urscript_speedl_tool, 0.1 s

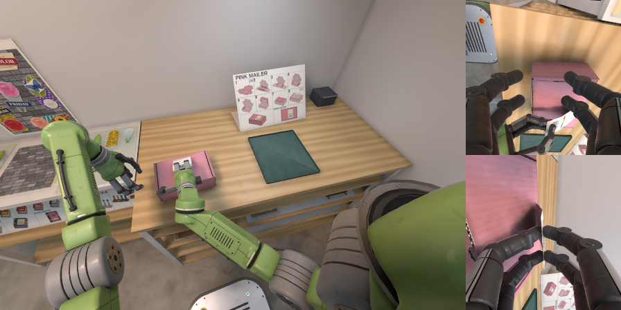R -196 590 433, -31 38 87, -12 -92 36, 0, tips 18 -6 146, 18 6 146, -18 6 146, -18 -6 146. L -348 559 352, 21 97 12, -37 -3 93, 50, tips 18 33 147, 18 -33 146, -18 -33 146, -18 33 147. Base. Head -19 50. Camera 1542, 0 77 64, 100 0 0

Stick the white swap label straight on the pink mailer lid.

speedl(in_tool([0.002, -0.063, 0.030, 1.27, -0.01, 0.02]), a=5) # right
rq_move(255) # right
set_thumb([0.000, 0.000, 0.000]) # right
set_index([0.000, 0.000, 0.000]) # right
set_middle([0.000, 0.000, 0.000]) # right
set_ring([0.000, 0.000, 0.000]) # right
speedl(in_tool([0.000, 0.000, 0.000, 0.00, 0.00, 0.00]), a=5) # left
rq_move(154) # left
set_thumb([0.000, 0.000, 0.000]) # left
set_index([0.000, 0.000, 0.000]) # left
set_middle([0.000, 0.000, 0.000]) # left
set_ring([0.000, 0.000, 0.000]) # left
set_base([0.000, 0.000, 0.00])
set_head([0.00, 0.00])
